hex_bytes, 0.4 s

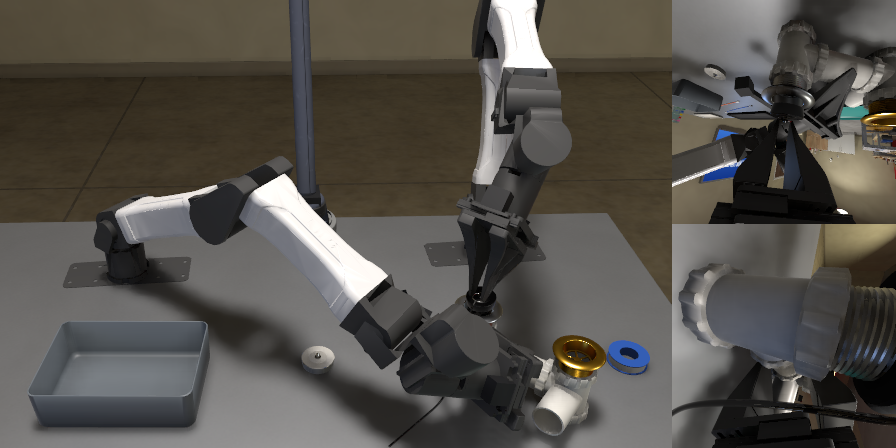R 242 642 680, 89 37 27, 27 -90 35, 39. L 185 546 716, -44 70 -56, 79 1 -62, 14. Camera 677, 0 53 85, 100 0 0

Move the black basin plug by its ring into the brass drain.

8008008008008008009CB72E9D97337D18317D0F29
